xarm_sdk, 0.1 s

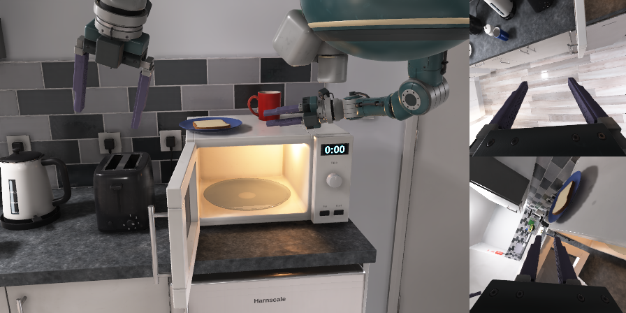R 419 -267 1260, 90 41 -16, 3 -42 -91, 24. L 330 306 1369, 44 -7 -89, -73 -61 -31, 80. Camera -242 681 1479, 62 -74 -27, -77 -64 -1
right.set_servo_cartesian([418.7, -266.6, 1260.5, -99.9, -22.7, -61.3])
right.set_gripper_position(255)
left.set_servo_cartesian([329.7, 305.8, 1369.1, -160.8, -18.8, -56.7])
left.set_gripper_position(850)

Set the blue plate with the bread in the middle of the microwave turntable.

right.set_servo_cartesian([432.9, -260.4, 1257.2, -101.0, -17.8, -69.2])
right.set_gripper_position(224)
left.set_servo_cartesian([329.8, 305.5, 1369.0, -160.9, -18.8, -56.7])
